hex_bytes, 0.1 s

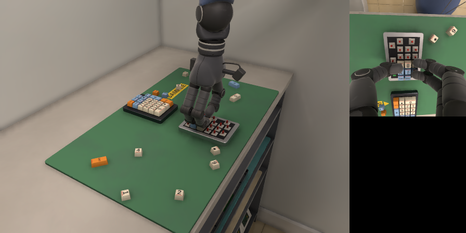R 73 418 620, -4 100 -5, -57 -7 -82, 20, tips 0 -22 159, 15 21 160, -15 21 160. Base. Camera 458, -1 55 83, 100 1 0

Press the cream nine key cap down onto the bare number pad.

8017FD82B800800800DE2800800800800800800800800800800800800
